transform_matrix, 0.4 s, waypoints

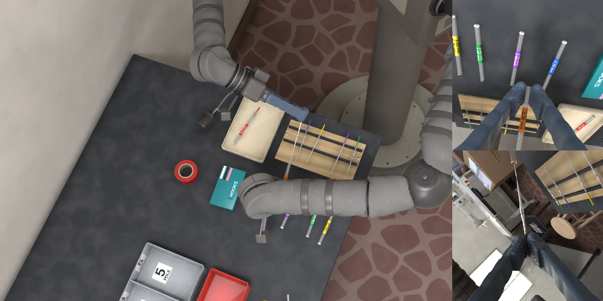R 410 113 990, -51 70 -50, -14 -64 -75, 1. L 553 224 881, -25 -18 -95, 59 -81 0, 5. Camera 746 683 2447, -9 -38 -92, -84 53 -13
right matrix: 0.851 -0.141 -0.507 0.410 0.310 -0.644 0.700 0.113 -0.424 -0.752 -0.504 0.990; gripper: 0.001
left matrix: 0.770 0.586 -0.251 0.553 0.557 -0.810 -0.185 0.224 -0.312 0.002 -0.950 0.881; gripper: 0.005

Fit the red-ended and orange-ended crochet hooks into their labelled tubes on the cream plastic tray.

right matrix: 0.851 -0.140 -0.506 0.435 0.310 -0.644 0.700 0.130 -0.424 -0.752 -0.504 0.970; gripper: 0.000
left matrix: 0.770 0.586 -0.252 0.553 0.557 -0.810 -0.184 0.224 -0.312 0.002 -0.950 0.880; gripper: 0.003
